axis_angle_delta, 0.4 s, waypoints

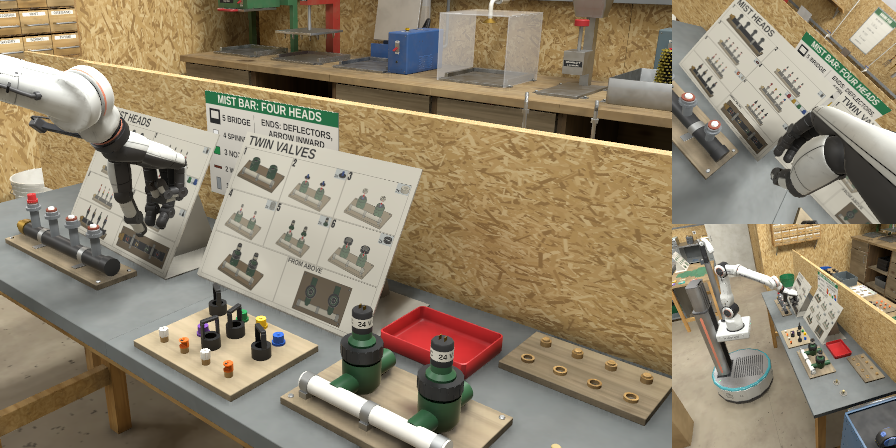R 591 -76 140, 5 2 -100, 91 42 6, 20, tips 22 46 177, 34 87 178, 8 87 178, -14 57 94, -30 55 84. Base. Camera 95 -1225 581, 59 73 -35, 77 -63 0

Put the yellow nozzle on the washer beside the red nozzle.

position: 3.6 -14.3 -1.5; rotation: -0.06 0.14 0.99 6.5; gripper: 2.0; thumb: 0.0 0.0 0.0; index: 0.0 0.0 0.0; middle: 0.0 0.0 0.0; ring: 0.0 0.0 0.0; little: 0.0 0.1 0.0
base: 0.0 0.0 0.0
